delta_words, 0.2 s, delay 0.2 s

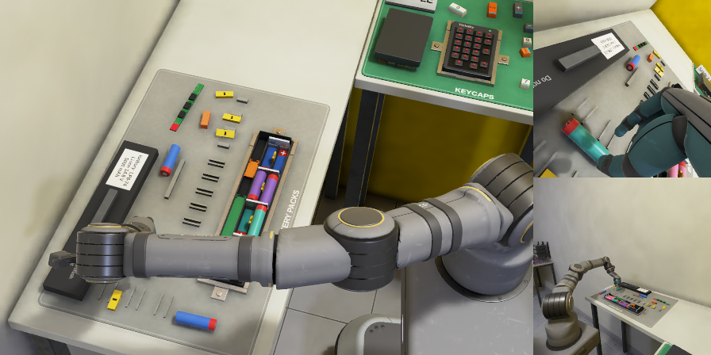R -173 1007 613, 0 100 0, 26 0 97, 14, tips 12 21 105, 13 59 105, 6 37 62. Base. Camera 1049, 1 80 61, 100 -1 0

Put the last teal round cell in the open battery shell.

R down 26 tipaway 0 close 11t500508500i500494500m500500500 B500500500
